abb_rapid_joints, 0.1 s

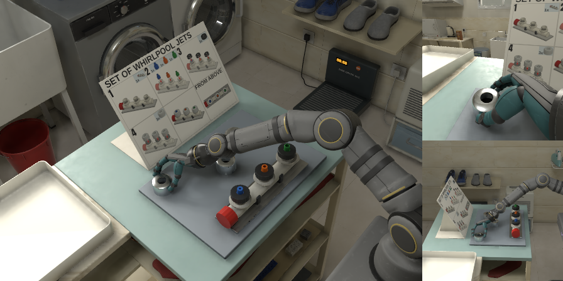R joints 17 64 38 71 10 7 3, 687 168 882, 11 67 -74, 99 -16 0, 60, tips 13 5 104, 18 77 106, 4 76 105. Torso joints 540. Base. Camera -15 642 1849, 51 -49 -70, -73 -68 -6
MoveAbsJ [17.0,63.8,37.8,71.0,9.9,7.0,2.8], vmax, fine, tool0;
g_MoveTo 59.5;
Set_thumb [12.6,4.5,104.4];
Set_index [17.6,77.0,105.7];
Set_middle [3.6,76.3,105.3];
Set_torso [540.2];
Set_base [0.0,0.0,0.0];

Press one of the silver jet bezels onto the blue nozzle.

MoveAbsJ [16.4,64.3,37.6,70.7,9.9,6.3,2.9], vmax, fine, tool0;
g_MoveTo 51.6;
Set_thumb [12.6,9.4,104.4];
Set_index [17.6,73.6,105.7];
Set_middle [3.6,71.3,105.3];
